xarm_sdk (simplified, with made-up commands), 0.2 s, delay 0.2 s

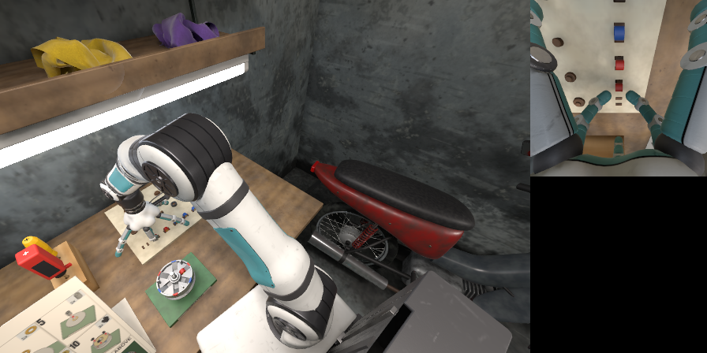R 559 217 47, 0 0 -100, -74 67 0, 155, tips 0 -119 127, 112 -36 129, 12 16 147, -69 95 129, -20 -6 147. Base. Camera 6 139 730, 56 -43 -71, -61 -79 0
arm.set_servo_cartesian([559.0, 217.2, 46.9, 180.0, 0.1, -132.4])
arm.set_gripper_position(834)
arm.move_thumb(0.0, -118.9, 127.1)
arm.move_index(111.5, -36.5, 129.3)
arm.move_middle(11.8, 16.5, 147.0)
arm.move_ring(-69.2, 95.1, 129.0)
arm.move_little(-19.6, -6.2, 147.1)
base.move(0.0, 0.0, 0.0)

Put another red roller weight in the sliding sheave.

arm.set_servo_cartesian([559.0, 216.6, 29.9, 180.0, 0.1, -132.4])
arm.move_thumb(0.0, -119.3, 127.3)
arm.move_index(111.4, -35.7, 129.6)
arm.move_middle(12.0, 15.8, 147.0)
arm.move_ring(-69.0, 94.7, 129.2)
arm.move_little(-19.5, -6.0, 147.1)
